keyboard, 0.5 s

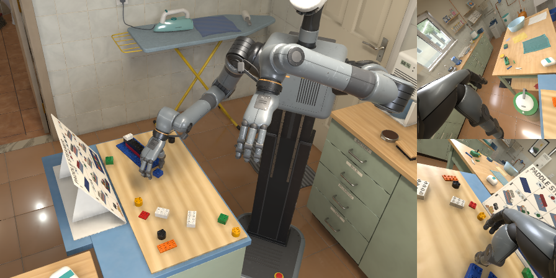R -158 1101 1188, 1 100 3, -61 3 -79, 55, tips 17 11 124, 27 83 125, 6 83 125, -13 40 67. L 141 653 826, 0 100 0, 35 0 94, 96, tips 17 13 122, 29 -106 123, 6 -107 125, -18 -107 121. Camera 1191, 3 62 79, 100 -5 0

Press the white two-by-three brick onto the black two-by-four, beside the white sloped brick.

R> d31 s103 k1 q15 x4 thumb 0 2 0 index 0 -3 0 middle 0 -3 0
